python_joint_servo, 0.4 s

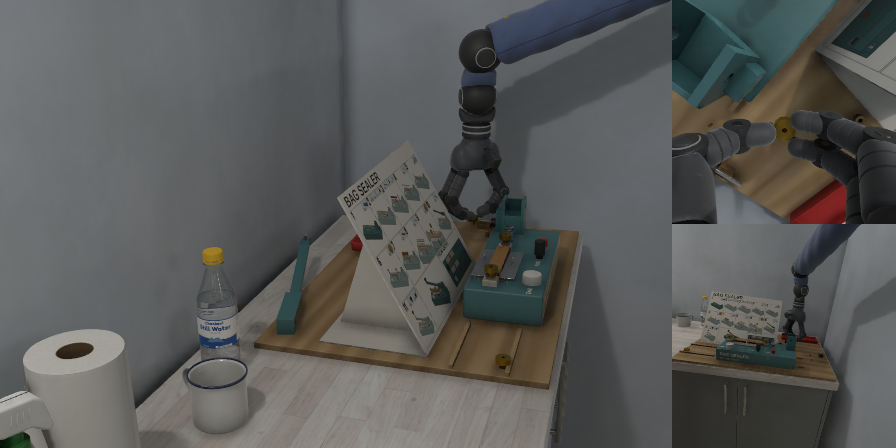R joints 104 47 -123 87 -67 10 75, 832 -454 94, 0 0 -100, 59 81 0, 12, tips 0 -19 159, 15 15 160, -15 15 160. Torso joints 832. Base. Camera 119 1112 657, 54 -78 -32, -83 -56 -3
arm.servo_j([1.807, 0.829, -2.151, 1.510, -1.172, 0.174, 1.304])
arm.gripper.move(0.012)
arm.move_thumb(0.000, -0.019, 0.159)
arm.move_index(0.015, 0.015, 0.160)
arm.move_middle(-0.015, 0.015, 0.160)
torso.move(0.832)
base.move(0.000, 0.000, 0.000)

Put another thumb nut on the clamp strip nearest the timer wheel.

arm.servo_j([1.910, 0.847, -2.140, 1.652, -1.245, 0.185, 1.190])
arm.gripper.move(0.000)
arm.move_thumb(0.000, -0.014, 0.156)
arm.move_index(0.015, 0.011, 0.159)
arm.move_middle(-0.015, 0.011, 0.158)
torso.move(0.834)
